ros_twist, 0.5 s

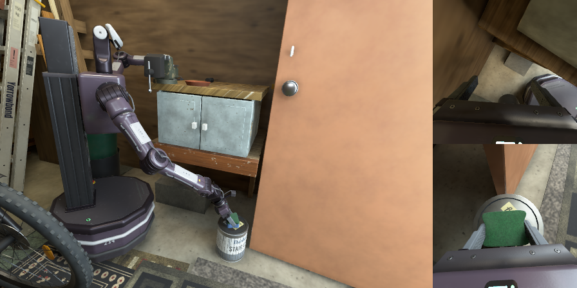R 602 -409 223, 52 -20 -83, -36 -93 0, 75. L 508 359 746, 14 -6 -99, -34 -94 1, 110. Camera 54 -1151 982, 46 82 -34, 88 -47 7

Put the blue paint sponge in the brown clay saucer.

right_twist: {linear: {x: 0.019, y: 0.025, z: -0.002}, angular: {x: 0.00, y: 0.00, z: 0.00}}
right_gripper: {position: 0.073}
left_twist: {linear: {x: -0.001, y: 0.001, z: 0.000}, angular: {x: 0.00, y: 0.00, z: 0.00}}
left_gripper: {position: 0.110}
